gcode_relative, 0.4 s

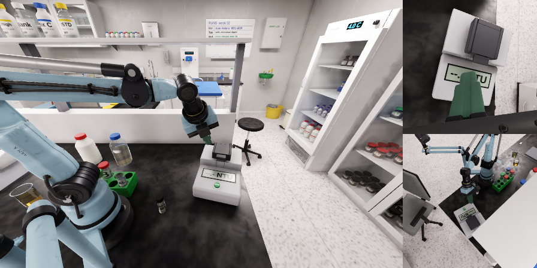R 351 -116 229, 44 7 -89, 78 -52 34, 0. Camera 63 -376 489, 60 61 -52, 71 -70 0

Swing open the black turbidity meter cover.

G91 G1 X12.9 Y-23.1 Z-32.0 A15.2 B3.0 C-28.3 S0.0
